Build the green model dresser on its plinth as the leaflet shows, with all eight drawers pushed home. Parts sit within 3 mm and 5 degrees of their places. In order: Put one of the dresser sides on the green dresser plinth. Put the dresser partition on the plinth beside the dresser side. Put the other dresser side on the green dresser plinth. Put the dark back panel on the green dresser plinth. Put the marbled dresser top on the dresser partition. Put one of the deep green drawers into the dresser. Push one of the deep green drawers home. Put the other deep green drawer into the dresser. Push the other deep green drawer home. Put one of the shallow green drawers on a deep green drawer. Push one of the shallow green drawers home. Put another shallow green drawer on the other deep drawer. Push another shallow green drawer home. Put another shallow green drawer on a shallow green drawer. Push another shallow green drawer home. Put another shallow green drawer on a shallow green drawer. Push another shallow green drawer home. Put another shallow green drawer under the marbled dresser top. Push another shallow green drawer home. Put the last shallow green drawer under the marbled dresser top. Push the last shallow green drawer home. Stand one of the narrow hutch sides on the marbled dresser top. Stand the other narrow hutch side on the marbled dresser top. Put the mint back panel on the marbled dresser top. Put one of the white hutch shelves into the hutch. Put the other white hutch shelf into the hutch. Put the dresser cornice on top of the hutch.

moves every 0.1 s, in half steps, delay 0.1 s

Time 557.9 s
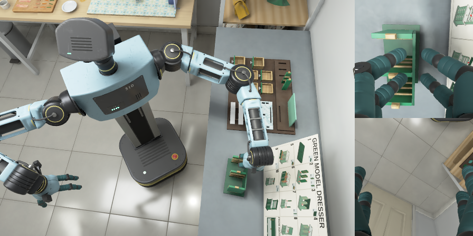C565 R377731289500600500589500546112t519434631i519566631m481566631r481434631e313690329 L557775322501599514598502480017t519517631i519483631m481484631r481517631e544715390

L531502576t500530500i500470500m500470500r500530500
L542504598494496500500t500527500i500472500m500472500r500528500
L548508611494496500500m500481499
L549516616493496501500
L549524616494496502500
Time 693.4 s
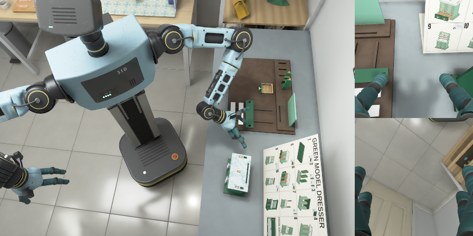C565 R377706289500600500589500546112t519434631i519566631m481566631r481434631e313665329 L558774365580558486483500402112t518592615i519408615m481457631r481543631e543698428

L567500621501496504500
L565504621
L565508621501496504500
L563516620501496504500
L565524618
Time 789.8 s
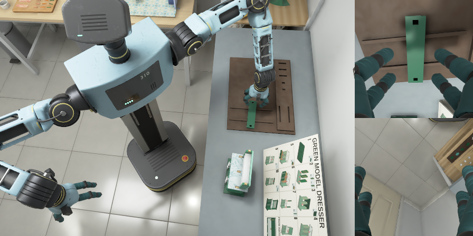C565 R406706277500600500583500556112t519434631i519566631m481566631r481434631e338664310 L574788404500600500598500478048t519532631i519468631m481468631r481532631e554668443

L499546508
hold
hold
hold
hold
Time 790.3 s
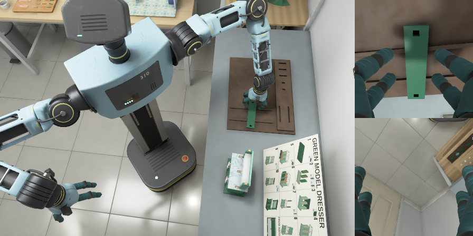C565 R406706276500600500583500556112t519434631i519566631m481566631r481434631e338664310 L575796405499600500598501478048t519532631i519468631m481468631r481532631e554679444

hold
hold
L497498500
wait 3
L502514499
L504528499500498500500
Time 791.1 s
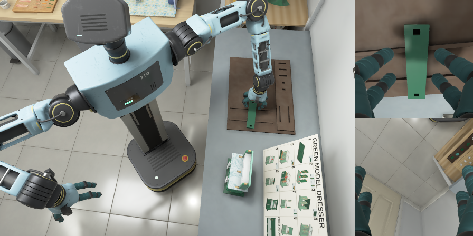C565 R406706277500600500583500556112t519434631i519566631m481566631r481434631e338664309 L575796405500600500598500478048t519532631i519468631m481468631r481532631e554679444

L504540499
L504542499500496500500
L503540500
L500536500
L498530501
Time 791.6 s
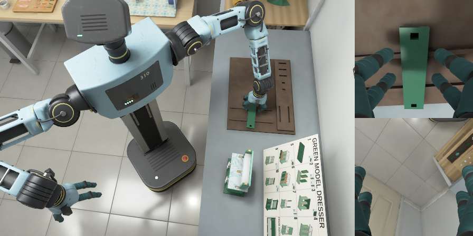C565 R406706277500600500583500556112t519434631i519566631m481566631r481434631e338664310 L576804405499600500598501480048t519532631i519468631m481468631r481532631e554687444

L498526501
hold
L498508501
hold
hold
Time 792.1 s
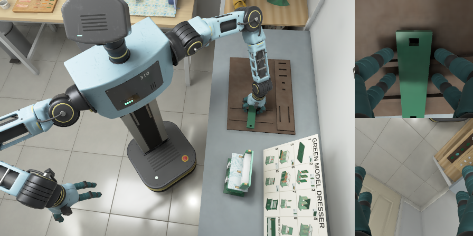C565 R406706277500600500583500556112t519434631i519566631m481566631r481434631e338664310 L576809405499600500598501480048t519532631i519468631m481468631r481532631e553692443

hold
Lt500495501i500505500m500505500r500495500
hold
Lt500495500i500505500m500505500r500495500
Lt500494500i500505500m500505500r500495500
Lt500494500i500505500m500505500r500495500
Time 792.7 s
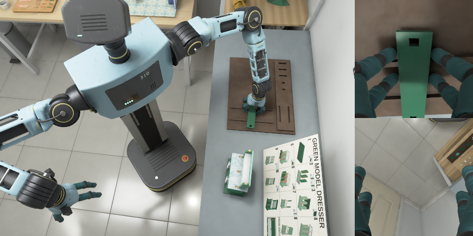C565 R406706277500600500583500556112t519434631i519566631m481566631r481434631e338664309 L576809405499600500598501480039t519527631i519472631m481472631r481528631e553692443

Lt500499500i500502500m500505500r500495500
Lt500497499i500505499m500505499r500496499
Lt500490497i500515496m500514496r500487496
Lt500484495i500524492m500523492r500478492
Lt500483494i500526490m500526490r500475490
L498488501r500476491
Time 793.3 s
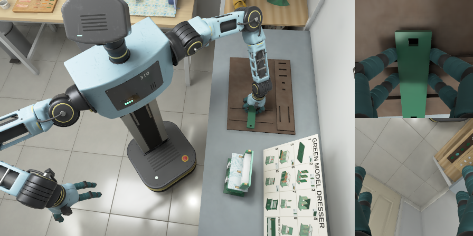C565 R406706277500600500583500556112t519434631i519566631m481566631r481434631e338664309 L576809405499600500598501480033t519524631i519475631m481475631r481524631e553692443

L497466500
L495436494500500497500
L491406487
L485386479499500496500
L481376472499500496500
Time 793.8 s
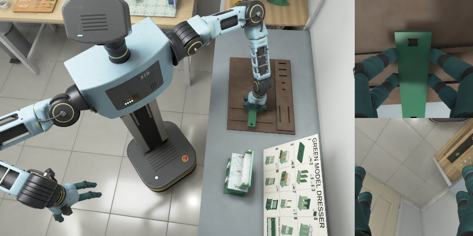C565 R406706277500600500583500556112t519434631i519566631m481566631r481434631e338665309 L575800404501600500598499480032t519523631i519475631m481475631r481524631e554684444

L474378464498500494500
L468384451499500493500
L460394435497500490500
L451408418497502487500
L444422408495502485500
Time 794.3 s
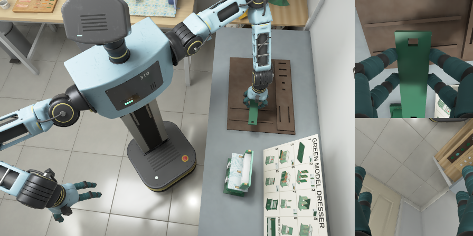C565 R406706276500600500583500556112t519434631i519566631m481566631r481434631e338665309 L570775395507600499598493480032t519523631i519475631m481475631r481524631e553662443

L441434401497500484500
L440440396496500483500
L440442396496500483500
L441442395494500481500
L443440396494500481500
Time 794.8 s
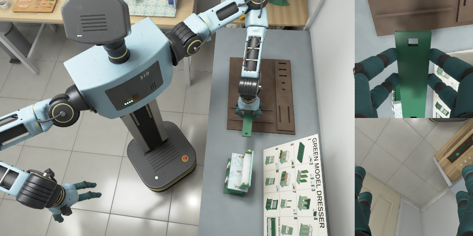C565 R406706276500600500583500556112t519434631i519566631m481566631r481434631e338665309 L558761374519598497596481479032t519523631i519475631m481475631r481524631e555670442

L441444395494500481500e491710426
L439450392494498481500
L435460387494500481500e485640354
L431470383496500483500e491588342
L431480383496502483500e495542338
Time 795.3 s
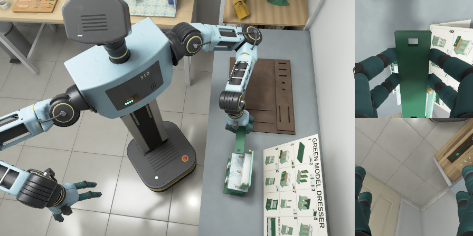C565 R406706277500600500583500556112t519434631i519566631m481566631r481434631e339665309 L547750352531595494593468481032t519523631i519475631m481476631r481524631e553709427

L432490384497502484500e496508342
L448500402497502487500e498488372
L474512430e503478418
L496516461496500495500e507478462
hold
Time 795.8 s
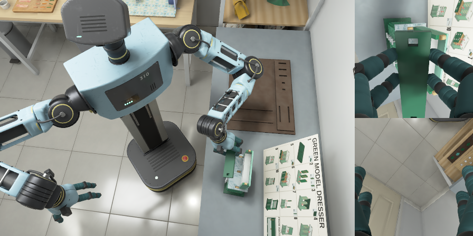C565 R406706276500600500583500556112t519434631i519566631m481566631r481434631e338664310 L535749329541591493589458480032t519523631i519475631m481475631r481524631e552713397

L504504499
hold
hold
hold
L510500499501500507500
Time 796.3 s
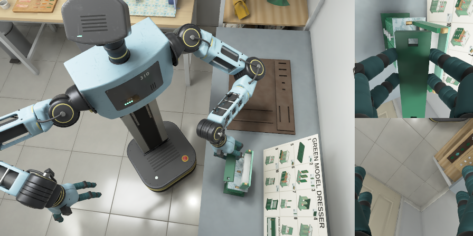C565 R406706276500600500583500556112t519434631i519566631m481566631r481434631e338664310 L535750327542590491588457481032t519523631i519475631m481475631r481524631e553711395

L520502499503500516500
L536504496505502527500
L546504495506502534500
L552504493507502539500
L554504493508500540500
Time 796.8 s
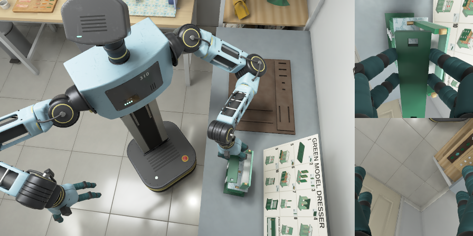C565 R406706276500600500583500556112t519434631i519566631m481566631r481434631e338664310 L540751326530595494593470479032t519523631i519475631m481475631r481524631e555709398

L553504491507500539500
L550504491506500537500
L546506492504502529500
L539508493502500517500
L527506498
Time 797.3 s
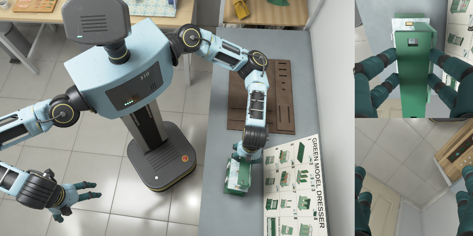C565 R406706276500600500583500556112t519434631i519566631m481566631r481434631e338664310 L550752324502600500598498478032t519523631i519475631m481476631r481524631e556707399

hold
hold
hold
hold
hold
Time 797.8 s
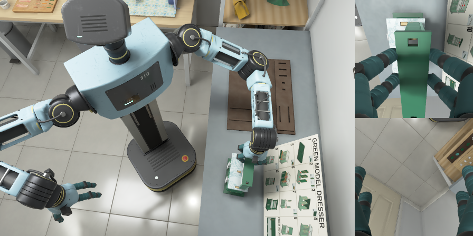C565 R406706276500600500583500556112t519434631i519566631m481566631r481434631e338664310 L554753323499600500598501478032t519523631i519475631m481476631r481524631e556707399

L498500501
L498502501
L498504501
L498506501
L498510501
L500512503
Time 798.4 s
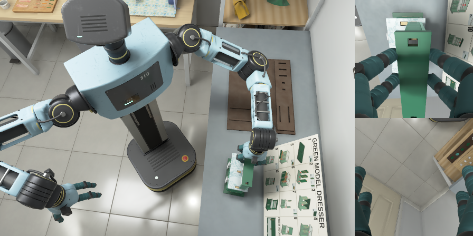C565 R406706276500600500583500556112t519434631i519566631m481566631r481434631e338664310 L553754323499600500598501478032t519523631i519475631m481476631r481524631e556707399

L500512503
L500510503
L500510503
L500512503
L500512503
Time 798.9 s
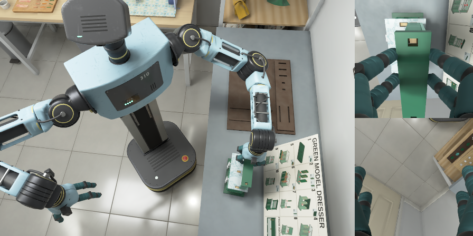C565 R406706276500600500583500556112t519434631i519566631m481566631r481434631e338664310 L553757323499600500598501478032t519523631i519475631m481476631r481524631e556708399

hold
hold
L500498503
hold
hold
hold
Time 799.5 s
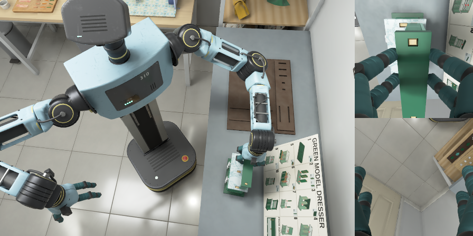C565 R406706276500600500583500556112t519434631i519566631m481566631r481434631e338664310 L553758323499600500598501478032t519523631i519475631m481476631r481524631e555708399

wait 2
Lt500489497i500519494m500518494r500483495
Lt500497500i500506499m500505499r500495499
L498500501t500501500i500499500m500499500r500501500
Lt500503500i500497500m500497500r500503500
Lt500505500i500495500m500495500r500505500
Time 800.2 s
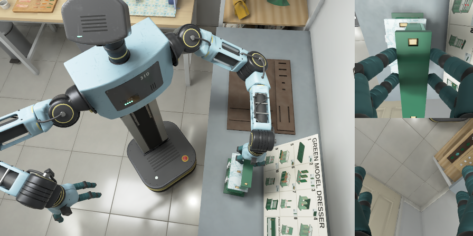C565 R406706276500600500583500556112t519434631i519566631m481566631r481434631e338664310 L553758323499600500598501478035t519525631i519473631m481474631r481526631e555708399

L500500503t500511500i500490500m500490500r500511500
Lt500509500i500492500m500492500r500508500
Lt500505500i500495500m500495500
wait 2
L500496503
L500486503
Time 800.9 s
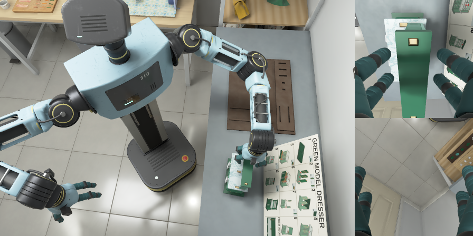C565 R406706276500600500583500556112t519434631i519566631m481566631r481434631e338664310 L553758323499600500598501478054t519535631i519465631m481465631r481535631e555708399

L500468503
L498446504
L491430511499500496500
L468434530497500484500
L445452553495500473500
